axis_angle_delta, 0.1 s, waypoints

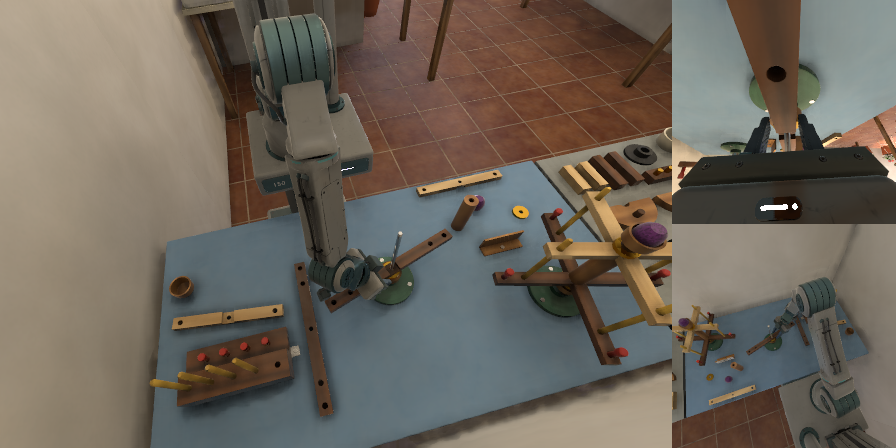R 501 134 92, -16 55 -82, -96 -29 -1, 40. Base. Camera 767 -11 799, -53 9 -84, 24 97 -5

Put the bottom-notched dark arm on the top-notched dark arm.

position: 1.2 -3.4 4.0; rotation: -0.06 -0.03 1.00 7.8
base: 0.0 0.0 0.0
